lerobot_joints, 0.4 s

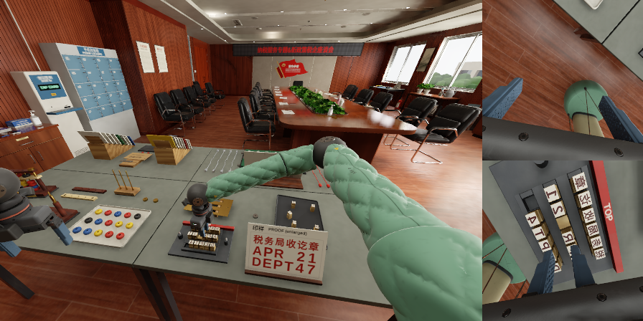R joints 89 29 -109 109 -98 71 23, 674 -9 99, 0 0 -100, 85 -52 0, 24. L joints 105 78 -105 125 -88 88 -133, 593 432 292, 0 0 -100, 0 -100 0, 110. Torso joints 746. Camera 150 -20 732, 84 -25 -48, -28 -96 1
{"right_j1.pos": 89.0, "right_j2.pos": 29.0, "right_j3.pos": -109.3, "right_j4.pos": 109.3, "right_j5.pos": -98.2, "right_j6.pos": 71.4, "right_j7.pos": 23.3, "right_grip.pos": 22, "left_j1.pos": 104.9, "left_j2.pos": 78.3, "left_j3.pos": -105.0, "left_j4.pos": 125.4, "left_j5.pos": -88.2, "left_j6.pos": 87.6, "left_j7.pos": -133.3, "left_grip.pos": 100, "t1.pos": 745.8}

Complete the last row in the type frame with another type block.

{"right_j1.pos": 90.3, "right_j2.pos": 39.6, "right_j3.pos": -110.6, "right_j4.pos": 112.4, "right_j5.pos": -98.3, "right_j6.pos": 70.8, "right_j7.pos": 27.9, "right_grip.pos": 22, "left_j1.pos": 104.2, "left_j2.pos": 78.5, "left_j3.pos": -103.7, "left_j4.pos": 125.2, "left_j5.pos": -87.9, "left_j6.pos": 88.1, "left_j7.pos": -133.6, "left_grip.pos": 100, "t1.pos": 741.9}
